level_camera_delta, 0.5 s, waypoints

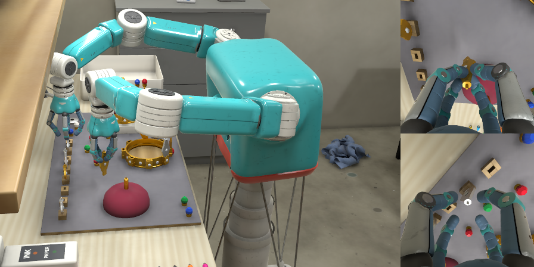R -370 734 1424, 1 100 0, 98 -1 17, 38, tips 0 -26 123, 26 0 123, 0 26 123, -26 0 123. L -226 709 1241, 0 100 0, 50 0 87, 18, tips 0 15 123, 7 0 123, 0 -16 123, -6 0 123. Base. Camera 819, 2 45 89, 100 -5 0

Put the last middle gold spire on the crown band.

R500500500500500500499t500501500i500500500m500500500r500500500 L565493563500566499485t500492496i489500493m500511495r512500493 B500500500
